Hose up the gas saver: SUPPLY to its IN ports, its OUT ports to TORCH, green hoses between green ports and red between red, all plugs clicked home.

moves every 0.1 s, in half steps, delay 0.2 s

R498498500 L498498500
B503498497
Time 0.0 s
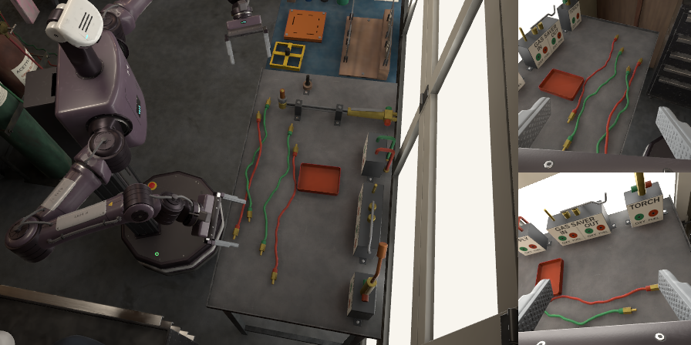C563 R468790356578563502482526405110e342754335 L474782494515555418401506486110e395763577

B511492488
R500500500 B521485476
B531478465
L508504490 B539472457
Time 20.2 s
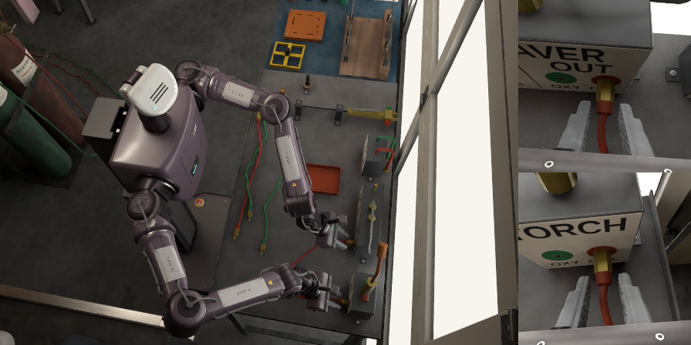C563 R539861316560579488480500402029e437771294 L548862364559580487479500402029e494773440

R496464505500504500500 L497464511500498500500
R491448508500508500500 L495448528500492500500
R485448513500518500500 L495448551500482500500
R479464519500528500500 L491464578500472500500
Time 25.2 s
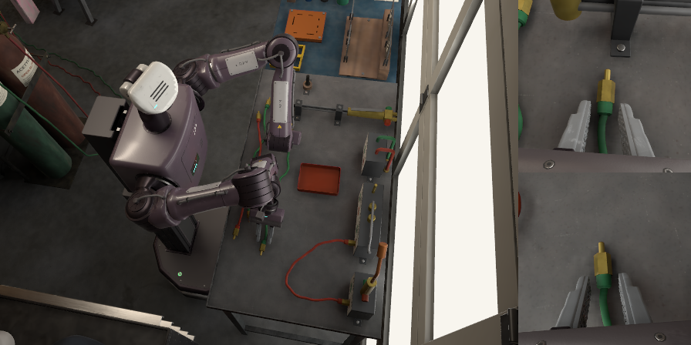C563 R479871369486580441403499523029e478755368 L504871478514580558597500477029e499756480

R497500499502500499471 L497498499500502500471
hold
hold
hold
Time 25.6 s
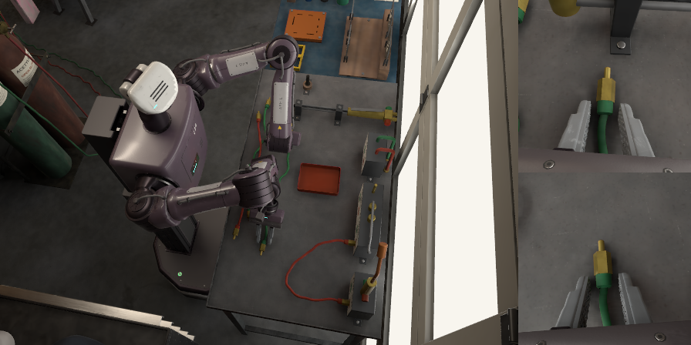C563 R479872369486580442403500523029e478756368 L504872478514580558597500476029e499757480

hold
hold
hold
hold
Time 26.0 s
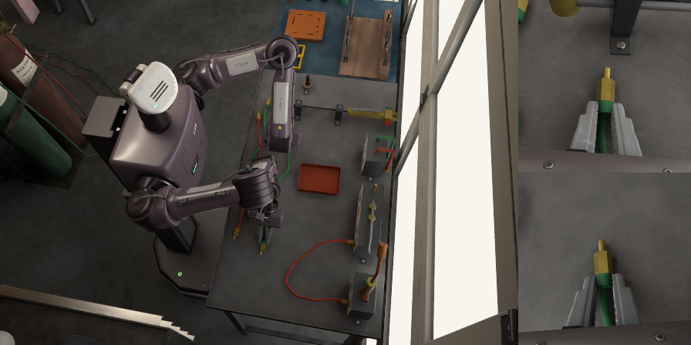C563 R479872369486580442403500523014e478756367 L505872478514580558597500476013e499757480

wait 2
R499488498 L497488499
R499472498 L497472499
R500450496500498500500 L500450496
R504434491497494499500e481446490 L506432490500504500500e481446504
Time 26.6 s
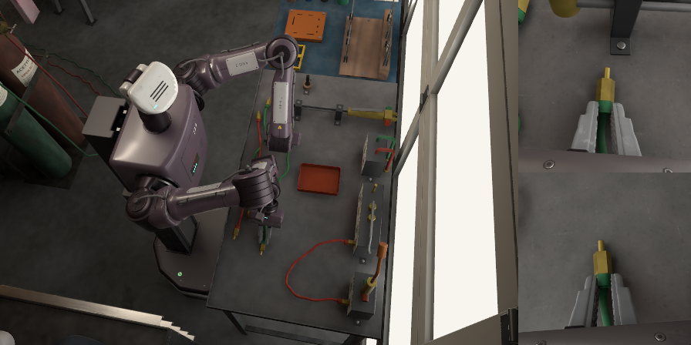C563 R479871369486580442403500523013e478755367 L505871478514580558597500476013e499756480

R518428476500486500500e476438486 L517428474502514499500e474428478
R534434458500476500500 L529432458502524499500e475434468
R546450447500468500500 L541448442500530500500e482458469
R551466444500464500500 L549466436500534500500
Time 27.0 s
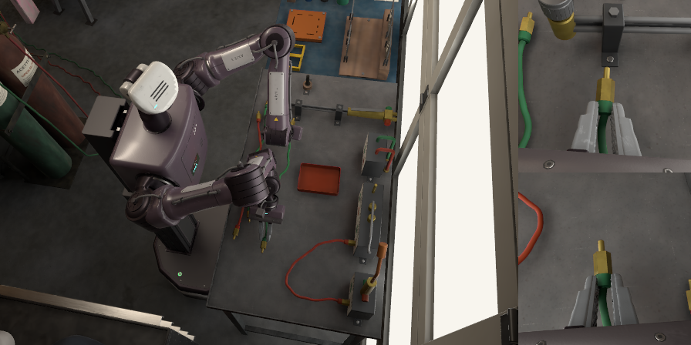C563 R482858367490580441401500517013e474744364 L507858475517580557596500471013e495745480

R555480446500464500500 L548480434500534500500
R553490452500464500500 L544488431500534500500
R552494454499464498500 L544494427499536498500
R550496458499462498500e495504455 L541498426499536498500
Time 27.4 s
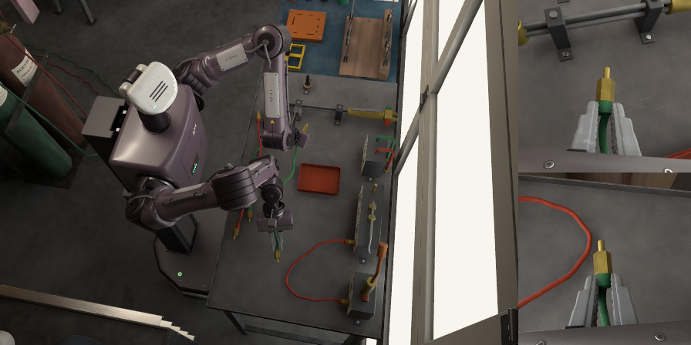C563 R493850355505580440400499491013e469735357 L517850462530580552586501449013e492738473

R550498463500462500500e498516432 L538498426499534498500
R548500464500464500500e495522422 L538498421500534500500e503512469
R548500466500464500500e490524421 L537498419502536499500
R548498471499462498500e484526419 L533498420499536498500
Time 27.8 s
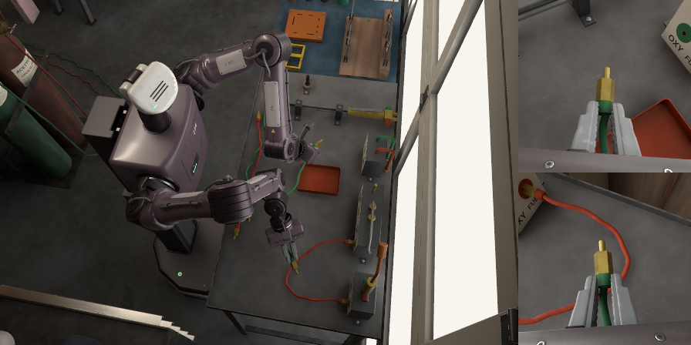C563 R505849346521580444407499464013e467734347 L526849446543580541569500428013e491738465

R545498474499462498500e480528420 L529498417499534498500
R542498476500464500500e474530421 L527498418500534500500e507520480
R541498479500464500500e466534420 L526498416500536500500e516534496
R540498482500462500500e461538423 L523498416497536499500e511528491
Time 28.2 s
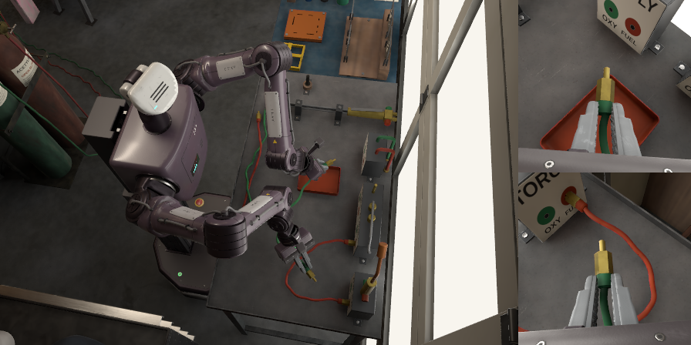C563 R516850338537580452421500439013e463740329 L534850427553580529547500412013e491740457

R537498484500462500500e458540425 L521498415497534499500e508526486
R533496486502462499500e454542432 L518498414500534500500e510530485
R530498488500462500500e454544439 L514498414500534500500
R527500491500462500500e456550447 L511500413499536498500
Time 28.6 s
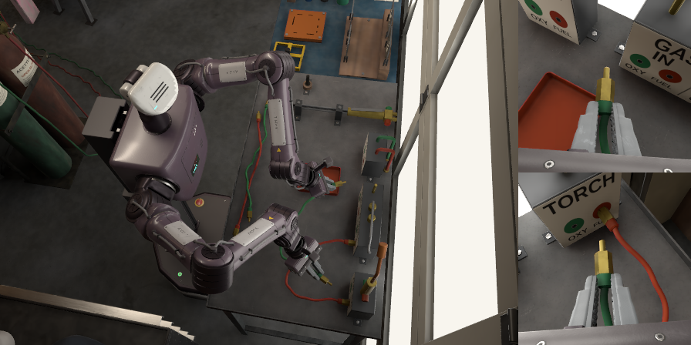C563 R525850334548580464441500419013e455747312 L540850408559580513522500402013e493746455

R526508492500462500500e459546456 L509508414499536498500
R522518494500464500500e467542466 L505518419498534501500e507540480
R517534497499472498500e479548475 L503534436498526501500e514556488
R511548499499480498500e488552484 L501548458499518498500e515564489
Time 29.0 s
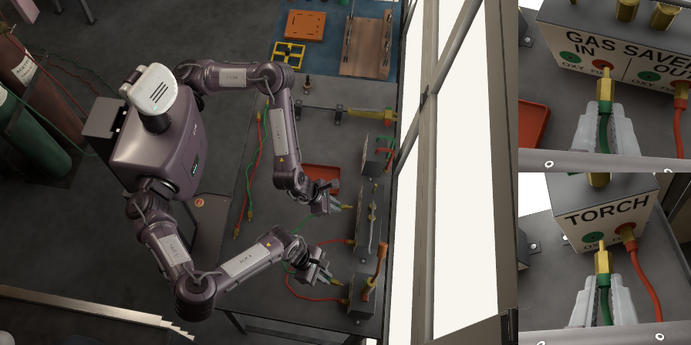C563 R532851330556580479466500406013e444757300 L543851388560580498495501400013e493750449

R504542500500488500500e497542490 L500544479499510498500e508548493
R499528503e501528497 L498528497e504530495
R496512505 L498512504e501514497
hold
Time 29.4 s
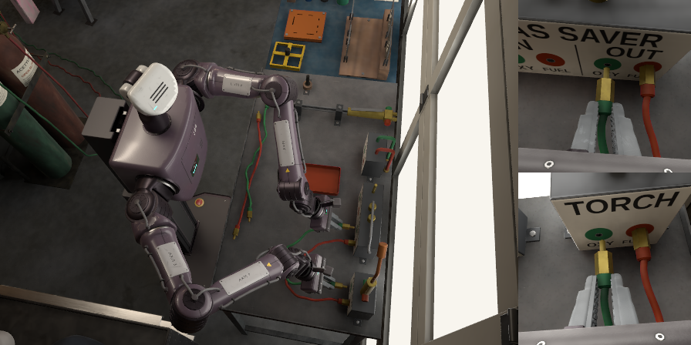C563 R535860329559580489481500402013e441767296 L544860377559580489481500402013e496761447

hold
hold
R498498501
L497498502
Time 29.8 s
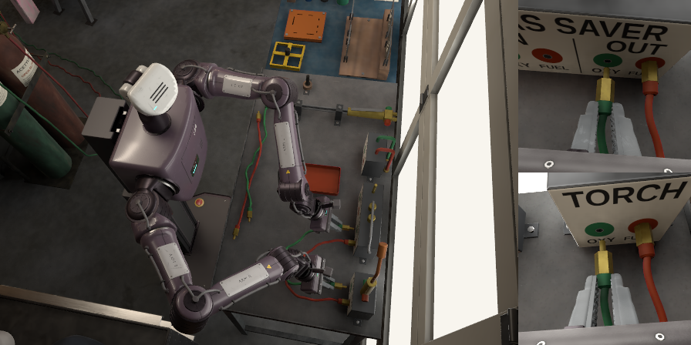C563 R535862329559580489481500402013e441769296 L544862377559580488481500402013e496762447

R498496504
R498496505
hold
hold
hold
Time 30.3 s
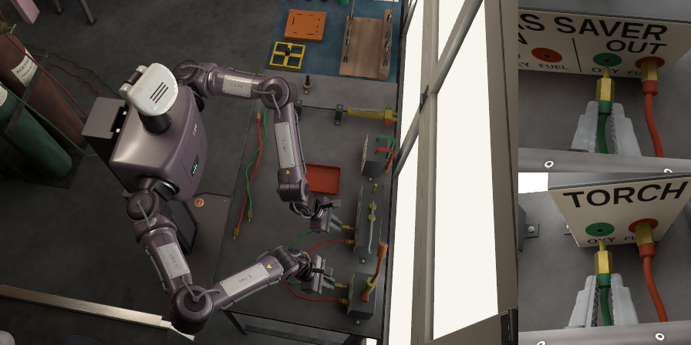C563 R535861330559580489481500402013e441769296 L544862377559580488481500402013e496762446

R502498503501500497500 L501498502
R507498505 L505498502500502500500
R510498501499500498500 L505498502
R512498500 L507498501
R512498500 L508498502
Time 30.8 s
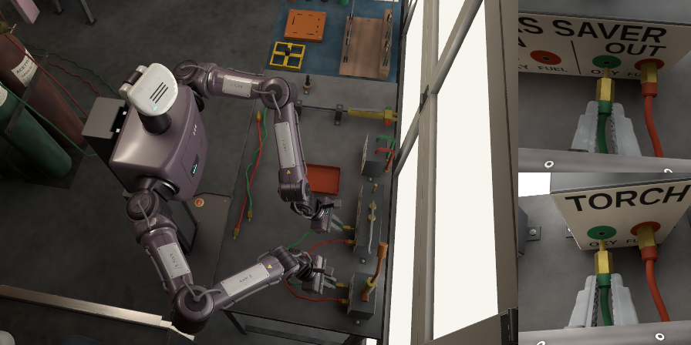C563 R536862330560580489481501402013e441769296 L545862377559580488480500402013e496762447

R511496499 L510498501e504516502
R512496500499500498500 L512498500499500498500e506522503
R514496501 L514496501e505518504
R510496501 L512496500
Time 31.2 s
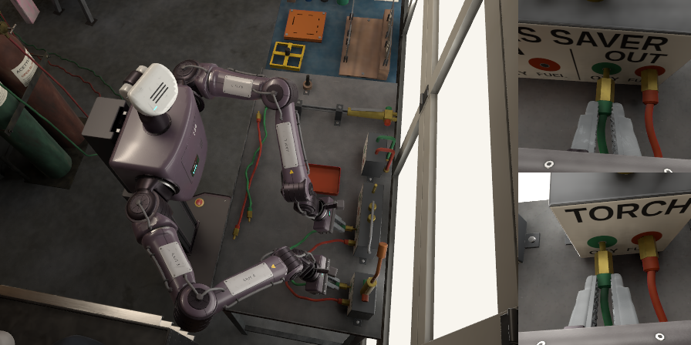C563 R539862329560579489481500402013e443769297 L547862377559580488480500402013e496763447

R507496501501500497500 L507496501498498497500
R505496502
hold
hold
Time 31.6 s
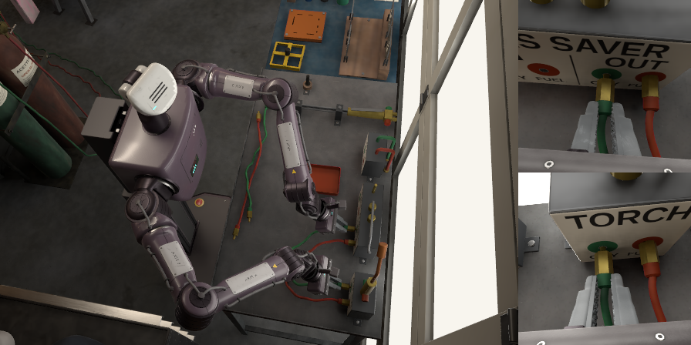C563 R540862329560579489481500402013e444769298 L548862376559580488480500402013e497766448

R516494500501502497500 L517494502
R531492498500502496500 L533494502499498494500
R539492496499502494500 L542494501498498492500
R545490495500502491500 L547492501498498492500
R544490496 L544492500498498492500
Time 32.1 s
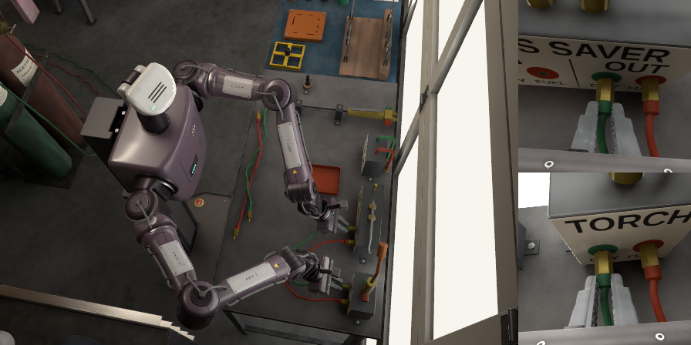C563 R541862329560579488480500402013e446769299 L550862376559580488480500402013e497766447

L544492500
hold
hold
R530492499500500491500 L531494501498500492500
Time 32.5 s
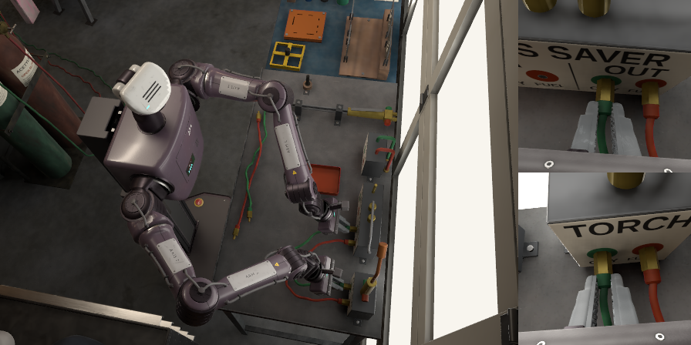C563 R542862328559580488480500402013e447770300 L550862376559580488481500402013e496768446

R519494501501500493500 L519494501499500494500
R506496503501500497500 L507496501499500498500
R496498505500498500500 L497496502500502500500
R494500506 L493498504
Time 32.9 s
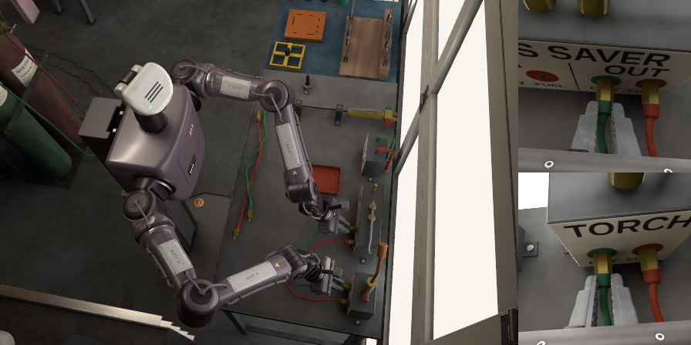C563 R542862328560579488481500402013e447770299 L550862376559580489481500402013e497767447

R492500507500498500516 L492498502498500501516
R497500506 L497498502500500500500
R500498504 L502496503
R500498504502500499500
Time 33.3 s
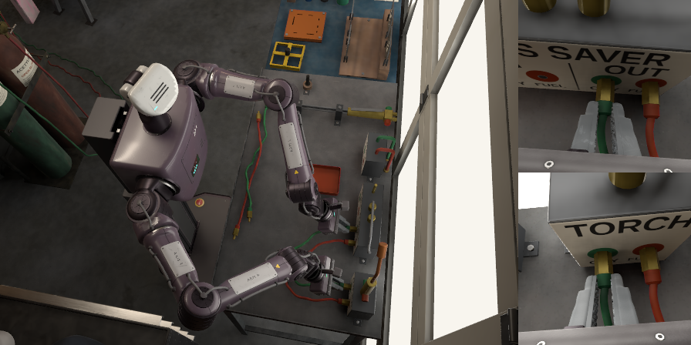C563 R542862329560579488481500402013e445770298 L550862376559580488480500402013e497766448

R500498504
hold
hold
hold
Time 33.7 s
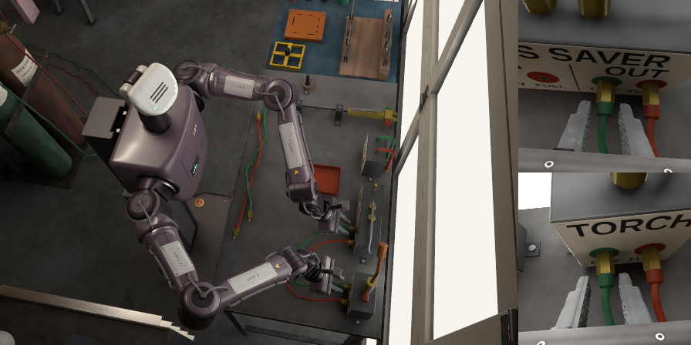C563 R542862329560579489481501402029e445770298 L550862376559580488480500402029e497766447

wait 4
L498500505
hold
hold
hold
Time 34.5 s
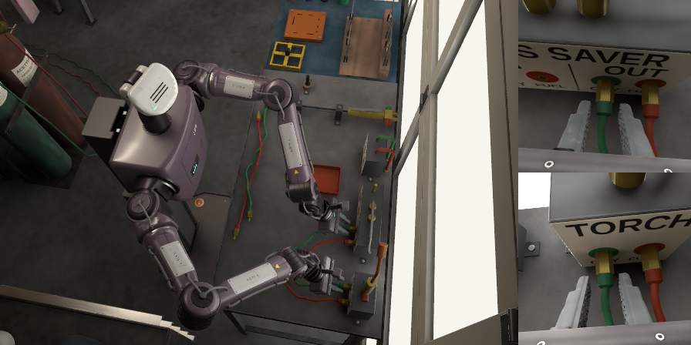C563 R542862329560579489481501402029e445770298 L550862376559580488480500402029e497766448

R498486501e505488504 L498484504
R497470502e501484502 L497470506499498498500
R490450503500506500500 L493452520499492498500
R483442503500516500500 L485442538500484500500
